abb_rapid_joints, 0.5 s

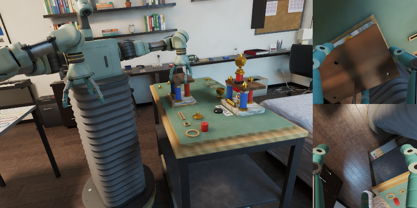R joints 95 38 -74 130 -119 128 139, 355 -147 233, 0 0 -100, 0 100 0, 142, tips 0 -82 147, 71 41 147, -71 41 147. L joints 103 95 -93 131 -127 123 -33, 279 447 171, -1 0 -100, 89 -45 -1, 119, tips 0 58 148, 62 -36 147, -63 -36 147. Torso joints 383. Base. Camera 1118 -296 463, -78 50 -37, 57 82 -10
T_ROB_R: MoveAbsJ [95.5,38.2,-73.7,130.2,-119.2,127.5,139.1], vmax, fine, tool0;
T_ROB_R: g_MoveTo 142.1;
T_ROB_R: Set_thumb [0.0,-81.8,146.7];
T_ROB_R: Set_index [70.7,40.8,146.7];
T_ROB_R: Set_middle [-70.7,40.8,146.7];
T_ROB_L: MoveAbsJ [103.4,95.0,-93.1,130.9,-126.7,122.6,-33.0], vmax, fine, tool0;
T_ROB_L: g_MoveTo 119.4;
T_ROB_L: Set_thumb [0.0,58.5,147.8];
T_ROB_L: Set_index [62.4,-36.3,147.3];
T_ROB_L: Set_middle [-63.0,-35.7,147.5];
Set_torso [383.3];
Set_base [0.0,0.0,0.0];

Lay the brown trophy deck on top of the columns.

T_ROB_L: MoveAbsJ [102.4,95.3,-94.3,131.3,-126.6,119.9,-31.4], vmax, fine, tool0;
T_ROB_L: g_MoveTo 104.3;
T_ROB_L: Set_thumb [1.0,52.0,148.0];
T_ROB_L: Set_index [22.5,-27.8,147.3];
T_ROB_L: Set_middle [-24.8,-28.4,148.5];
Set_base [-0.1,0.1,0.0];
